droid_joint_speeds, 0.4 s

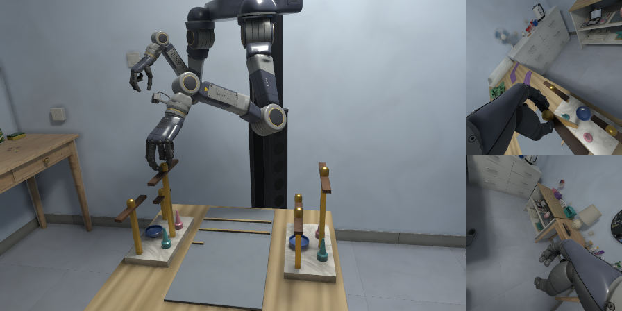R joints 86 31 -45 135 48 -113 -1, 331 -330 393, 0 0 -100, 100 0 0, 30, tips 15 24 125, 24 70 126, 7 69 125, -10 40 66, -21 39 59. L joints 59 28 -59 102 7 -83 30, 507 315 264, 0 0 -100, -91 -40 0, 28, tips 15 -25 124, 24 -68 125, 6 -69 125, -10 -40 66, -22 -40 59. Torso joints 739. Base. Camera 803 1185 605, -49 -80 -34, -84 54 -5

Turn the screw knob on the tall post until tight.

[0.00, 0.00, 0.00, 0.00, 0.00, 0.00, 0.00, 0.68, 0.000, 0.000, 0.000, 0.000, 0.000, 0.000, 0.000, 0.000, 0.000, 0.000, 0.000, 0.000, 0.000, 0.000, 0.000, 0.00, 0.00, 0.00, 0.00, 0.00, 0.00, 0.00, 0.84, -0.001, -0.018, 0.000, 0.000, 0.019, 0.000, 0.000, 0.019, 0.000, 0.000, 0.000, 0.000, 0.002, 0.001, 0.002, 0.000, 0.000, 0.000, 0.000]
